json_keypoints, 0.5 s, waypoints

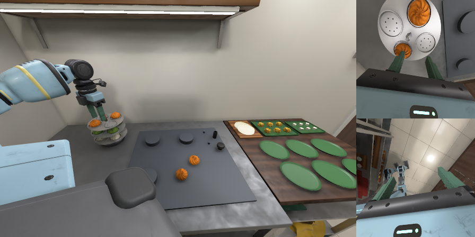R 314 -386 1154, 0 0 -100, 0 -100 0, 110. L 216 677 1027, 0 0 -100, 38 -92 0, 54. Base. Head 49 32. Camera 180 67 1312, 56 64 -52, 75 -66 0
{"right": {"points": [313.7, -385.9, 1273.5, 313.7, -320.9, 1153.5, 313.8, -450.9, 1153.5]}, "left": {"points": [215.7, 676.6, 1146.8, 229.8, 642.5, 1026.7, 201.3, 711.1, 1026.9]}, "base": [0.0, 0.0, 0.000], "head": [0.851, 0.551]}

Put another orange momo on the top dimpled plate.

{"right": {"points": [314.0, -385.9, 1273.3, 314.0, -320.9, 1153.3, 314.0, -450.9, 1153.3]}, "left": {"points": [300.7, 555.5, 1137.2, 315.1, 521.4, 1017.2, 286.6, 590.0, 1017.3]}, "base": [-0.1, 0.1, 0.000]}
